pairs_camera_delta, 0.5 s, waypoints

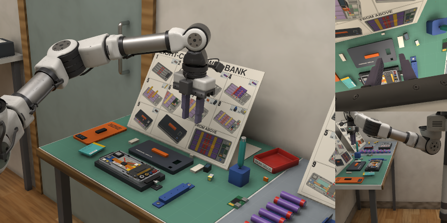R 68 14 1189, -4 92 38, 74 28 -61, 35. Base. Camera 1466, 3 -92 -38

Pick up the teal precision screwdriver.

position x=+125 y=+12 z=-85 rotation rx=-0.5 ry=+0.6 rz=-0.3 | base forward=+0 left=+0 turn_left=+0.0
